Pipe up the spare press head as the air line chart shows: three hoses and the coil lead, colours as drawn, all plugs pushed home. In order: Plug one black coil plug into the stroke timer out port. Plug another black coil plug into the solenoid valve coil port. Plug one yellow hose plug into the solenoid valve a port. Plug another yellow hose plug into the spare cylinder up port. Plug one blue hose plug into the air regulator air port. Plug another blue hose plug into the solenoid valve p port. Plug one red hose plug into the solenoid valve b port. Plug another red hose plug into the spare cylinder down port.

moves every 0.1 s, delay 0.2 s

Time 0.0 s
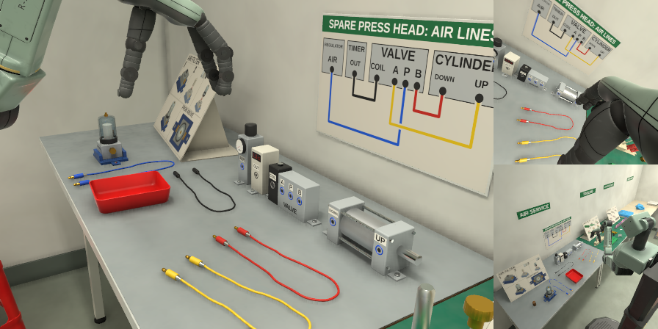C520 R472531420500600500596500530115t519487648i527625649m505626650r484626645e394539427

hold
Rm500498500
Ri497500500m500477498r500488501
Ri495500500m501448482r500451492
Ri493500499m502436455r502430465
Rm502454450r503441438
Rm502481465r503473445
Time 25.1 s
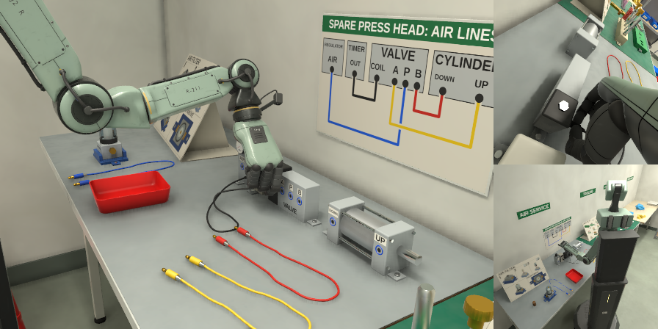C520 R509605494493598521539522411000t522543627i525566630m508554576r487552567e421549468

R503500502500502500500
R505500503500503500500
R506499504500503500500
R507499505499503501500
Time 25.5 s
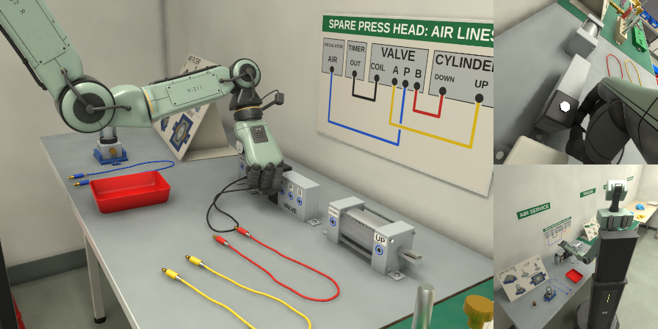C520 R509605494493598521537522410000t521543627i525566630m508554576r487552567e422548468

R508500506499504501500
R509499506500504500500
R510499507500503500500
R510499507500503500500
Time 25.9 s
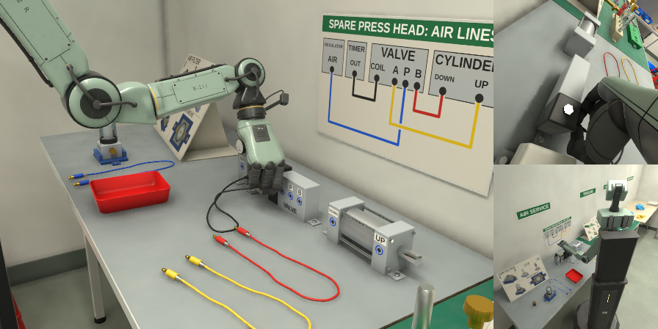C520 R511605495493598520532521408000t520543627i525566631m508554576r487552567e425547470

hold
hold
R503499501500500500500
R498500498t504513493i503486491
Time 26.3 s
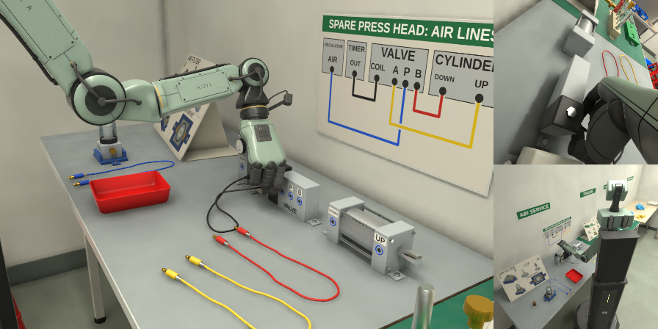C520 R511605496493598520529521407000t519544627i525567631m508554576r487552567e427546471

R497501498t501505498i501495498
Rt499500500i500501500
R499500499t499500500
R499500499t499499500
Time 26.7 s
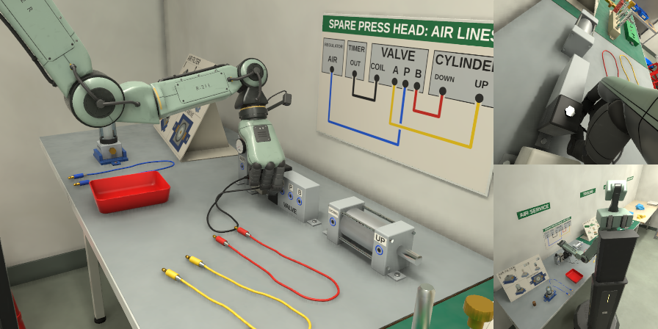C520 R511605495493598520529521407000t520543628i525567631m508554576r487552567e426546470

Ri500501500
Rt499497499i499503500
Rt501492501i499509499m500499504r500498504
Rt502491500i499509499m500500507r500497507
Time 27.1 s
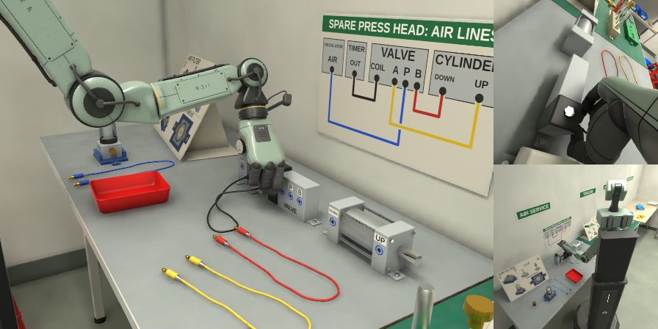C520 R511605495493598520529521407001t519542628i525568631m508554576r487552567e426546470

Rt503496501i500505500m500500507r500497508
Rt502500500i500501500m500500507r500499507
Rt501502500m500499506r500499505
Rt501501500m500499505r500500504
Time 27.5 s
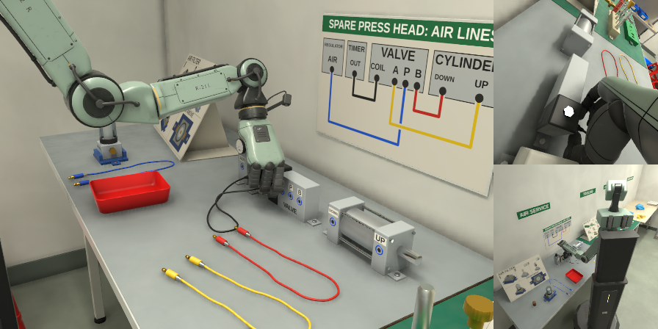C520 R511605495493598520529521407012t521534628i524577631m508554583r487549575e426546470

hold
hold
R496490493500498500500
R491482484500494500500
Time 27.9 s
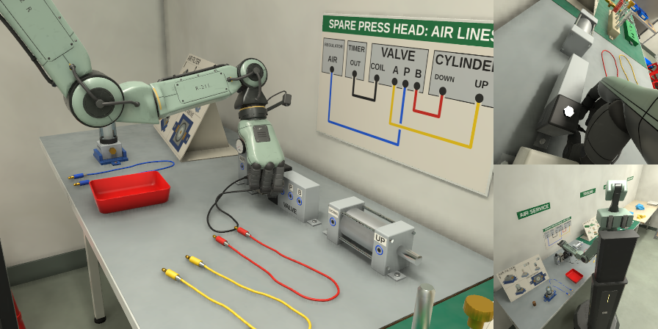C520 R511605495493598520529521407010t522535628i524577630m508553589r487549579e426546470

R485486472499484499500t500501500
R481493461498474497500
R479498457498470496500
R479501457498469496500
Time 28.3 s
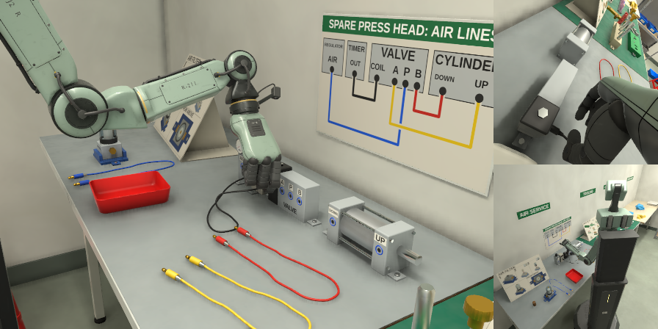C520 R506600486491598518545520413010t522536628i524577630m508553589r487549580e419550465

R480503458499470496500
R482502462499472497500
R483502464499473497500
R484502467500475496500
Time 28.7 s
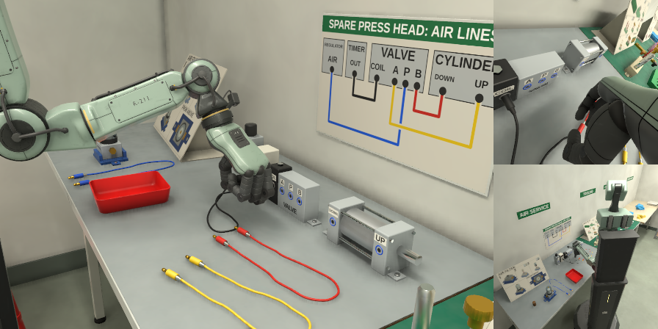C520 R497600467490599512580515442009t522536628i524577630m508553589r487549580e397557452

R485502470501478496500
R486501472500479497500
R487501472500479498500
R487502472501480498500
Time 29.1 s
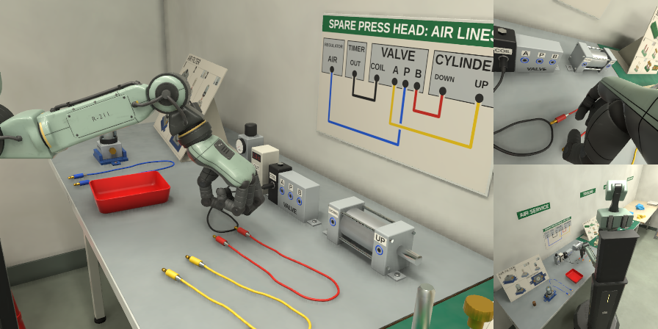C520 R490601453491599508596511476009t522536628i524577630m508553589r487549580e382558448

R487502473501480498500
R487501473501480498500
R487502473501479498500
R486502471501478498500
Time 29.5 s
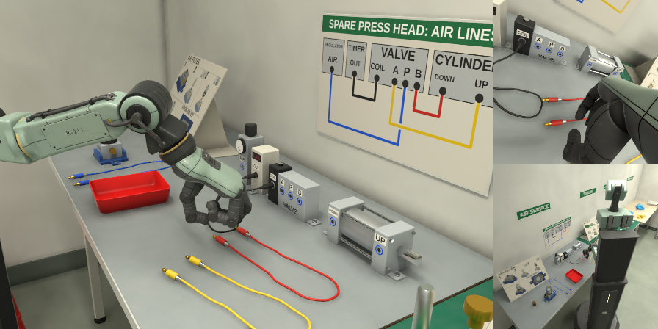C520 R484601441492599507599507507009t522536628i524577630m508553589r487549580e377557450

R485502469501477499500
R485502468502476499500
R485502468502475499500
R485503470502476500500
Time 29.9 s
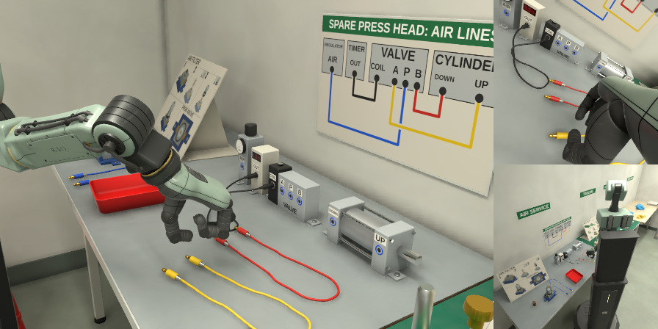C520 R478602428494600507591503540009t522536628i524577630m508553589r487549580e381557450

R488506476502481501500
R492507484501488501500
R497504493500494501500
hold
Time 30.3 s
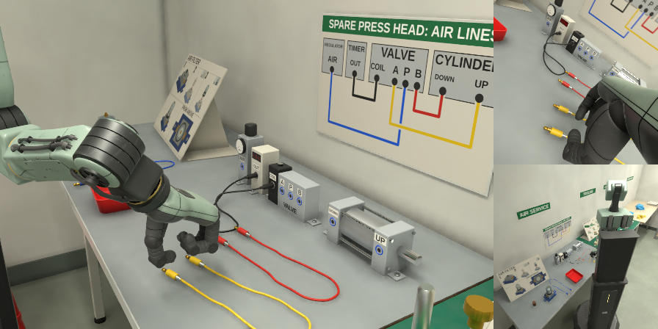C520 R472604416493599509574499567009t522536628i524577630m508553589r487549580e391557443

hold
hold
R496511506499501501500
R493522512
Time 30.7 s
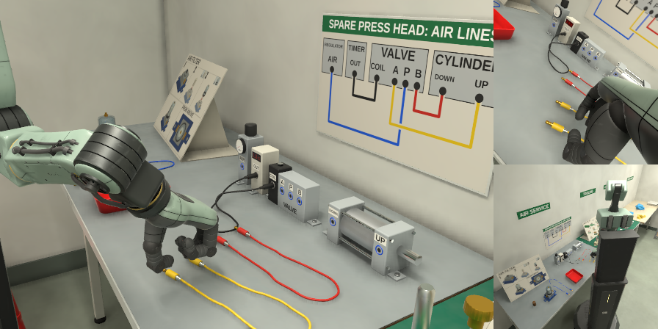C520 R471604415493599508572500569009t522536628i524577630m508553589r487549580e393557442

R494524511500501500500
R498519505t500501500i500499500
R499513501t500504500i500495500
R500506500
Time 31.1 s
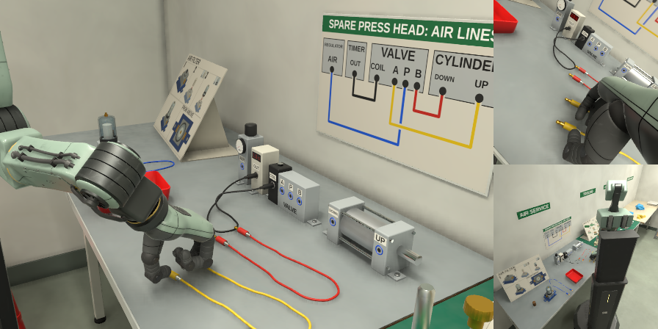C520 R469613419492599508573501568009t522536628i524577630m508553589r487549580e389557445

R500503500i501495500
Rt500502500i501495500
R499502500
Rt500502500i500496500
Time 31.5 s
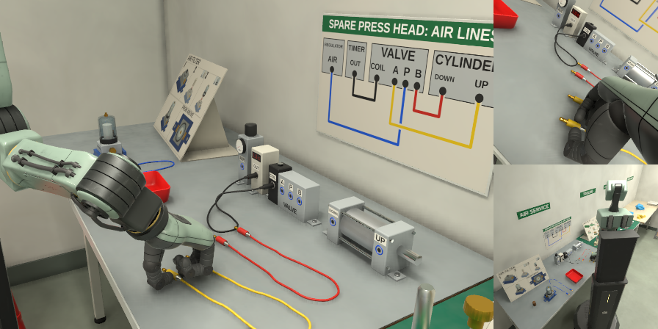C520 R469615419492599508573500568003t522540628i524571630m508553589r487549580e389557445

R500503500t500498500i499500500
Rt501506497i501494497m500500498r500500498
Rt501513493i502488493m500500496r500500496
Rt502519491i503483491
Rt502517492m500500496r500500497
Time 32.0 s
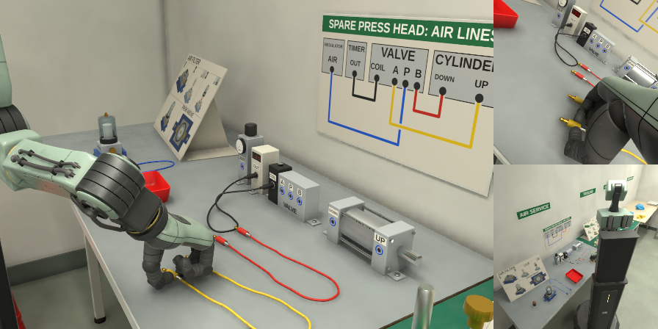C520 R469615419492599508573500568000t523541628i525568629m508553589r487549579e389557445

Rt502517492i503484491m500500496r500500497
Ri502483491m500500496r500500497
R499500500m500500496r500501497
R501490502500502501500m500500496r500501497
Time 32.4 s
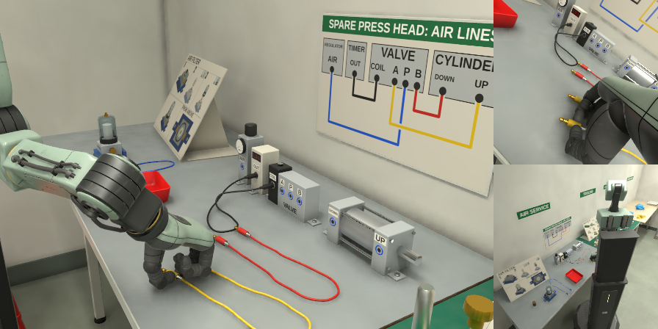C520 R469616419492599508573500568000t522543627i526566629m508553583r487549575e389557445

R503480505500506502500
R508479515500515504500i503484489m500501497r500501497
R512485524501524506500
R514490528502527506500
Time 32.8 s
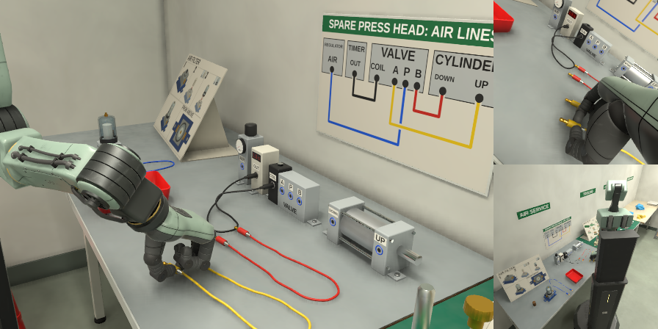C520 R470611420491599508576501565000t522543628i525566630m508553578r487550571e388557446

R514493527502527506500m500501499r500501498
R514495526503526506500
R513495525503526505500
R513495525504525504500
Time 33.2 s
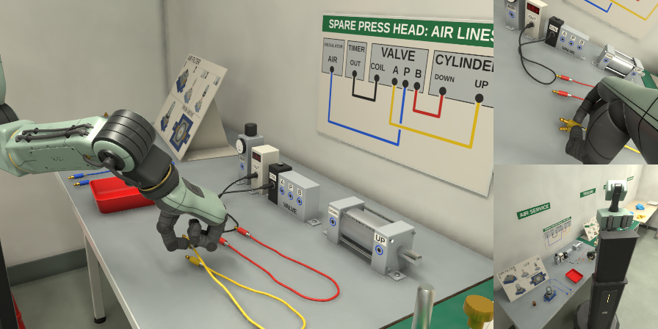C520 R475606432485598515594509532000t522543627i525566630m508554576r487551568e382558450

R513495525504525504500
R512496524505525504500
R511496523505524503500
R511496523505524503500
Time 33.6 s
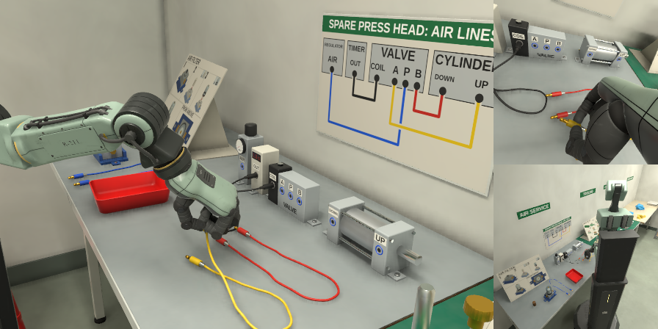C520 R481604443485596526598517494000t522543627i525566630m508555576r487551567e378557450

R512495524505524502500
R512495524506524501500
R512495525506524502500
R512495525506525501500
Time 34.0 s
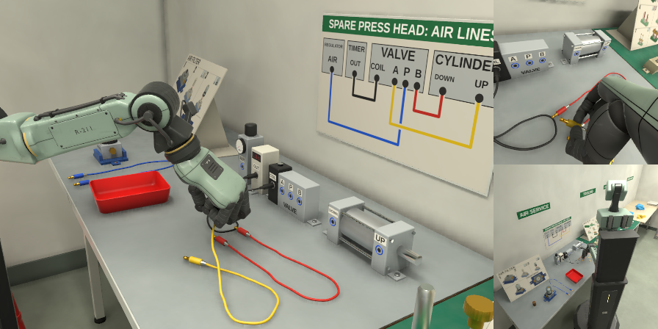C520 R487602454492593537589523461000t522543627i525566630m508555576r487551567e378557449

R512495525507525501500
R512495525507525500500
R512496525506525500500t504517491
R512497525506524500500
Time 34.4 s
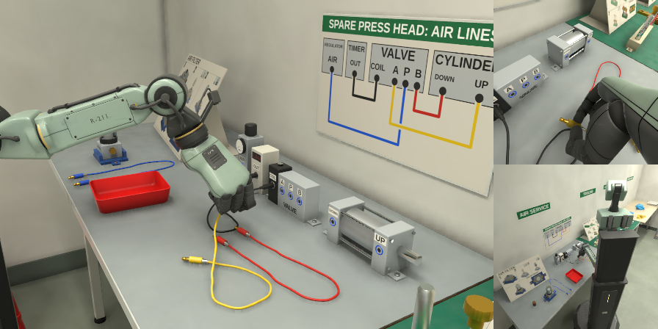C520 R493600466507589546568529433000t522543627i525566630m508555576r487551567e381558448

R511498521505520499500
R509500516504515499500
R506500509503508500500
hold
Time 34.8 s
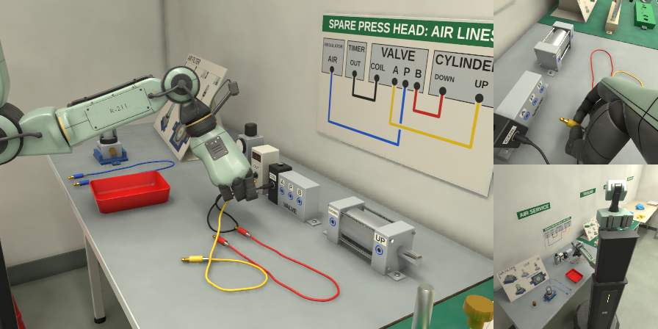C520 R499598476524585547541535416000t522543627i525566630m508555576r487551567e388558449

hold
hold
R508506504497496508500
R516512509493493515500
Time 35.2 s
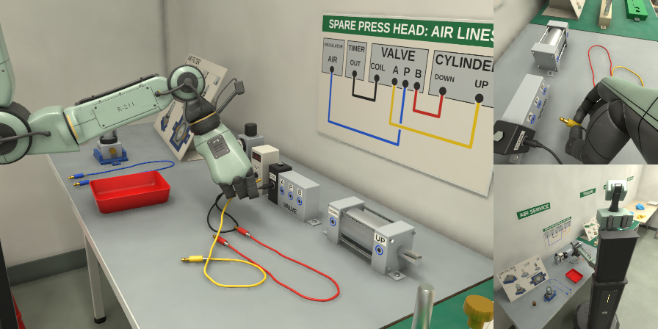C520 R501598478528584547535537414000t522543627i525566630m508555576r487551567e390557450

R522514511491491519500
R522514512492491519500
R519508511494494514500
R515504509496496507500
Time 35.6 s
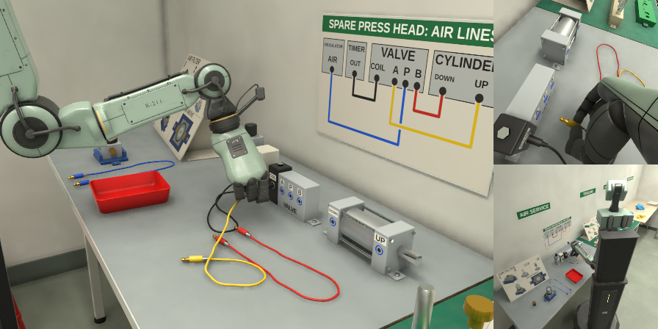C520 R505603481507590542536537414000t522543627i525566630m508555576r487551567e406555455

R511501507498498503500
R508500505
R505500502
hold
